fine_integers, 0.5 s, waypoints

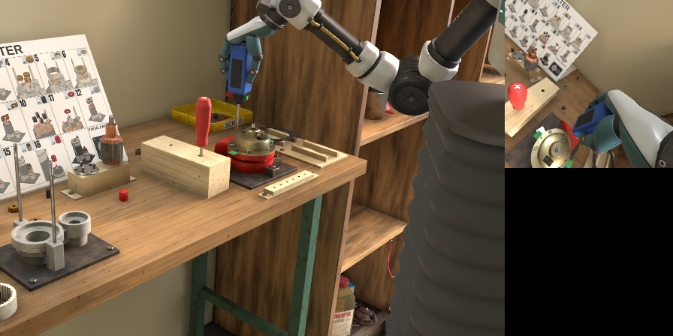R 505 -367 207, 1 3 -100, 93 -37 -1, 36, tips 12 24 124, 21 75 125, 4 76 125, -13 75 122, -28 72 109. Base. Camera 335 988 557, 9 -92 -38, -99 -12 7
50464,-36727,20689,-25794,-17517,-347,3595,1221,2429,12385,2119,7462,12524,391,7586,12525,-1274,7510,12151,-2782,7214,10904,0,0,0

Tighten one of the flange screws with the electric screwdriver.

50368,-36789,19882,-25763,-17430,-249,1940,2422,5929,11120,2007,6095,12255,480,6502,12237,-1273,7065,12083,-2775,7199,10903,5,-2,-2
